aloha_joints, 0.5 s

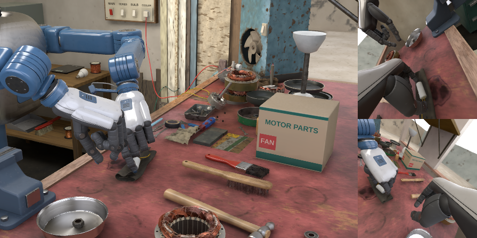R joints -46 112 43 79 135 -52 -32, 771 -561 1024, 3 18 -98, 88 47 11, 3, tips 21 49 176, 22 85 178, 9 62 106, -14 58 93, -31 55 85. L joints 92 -7 -91 66 80 -55 -1, 754 -343 912, 21 10 -97, -29 96 4, 47, tips 21 -20 177, 21 -113 178, 9 -62 105, -14 -58 94, -31 -56 84. Torso joints 240. Camera 1200 -1400 1452, -27 90 -34, 96 28 0
[1.614, -0.128, -1.586, 1.153, 1.390, -0.961, -0.009, 0.34, 0.021, -0.020, 0.177, 0.021, -0.113, 0.178, 0.009, -0.062, 0.105, -0.014, -0.058, 0.094, -0.031, -0.056, 0.084, -0.807, 1.953, 0.746, 1.377, 2.351, -0.911, -0.565, 0.02, 0.021, 0.049, 0.176, 0.022, 0.085, 0.178, 0.009, 0.062, 0.106, -0.014, 0.058, 0.093, -0.031, 0.055, 0.085, 0.240]

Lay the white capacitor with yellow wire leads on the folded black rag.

[1.670, -0.121, -1.563, 1.158, 1.440, -0.997, -0.019, 0.34, 0.021, -0.019, 0.177, 0.021, -0.112, 0.178, 0.009, -0.062, 0.105, -0.014, -0.057, 0.093, -0.030, -0.055, 0.084, -0.805, 1.954, 0.746, 1.376, 2.351, -0.913, -0.563, 0.02, 0.021, 0.049, 0.176, 0.022, 0.085, 0.178, 0.009, 0.062, 0.106, -0.014, 0.058, 0.093, -0.030, 0.056, 0.085, 0.238]
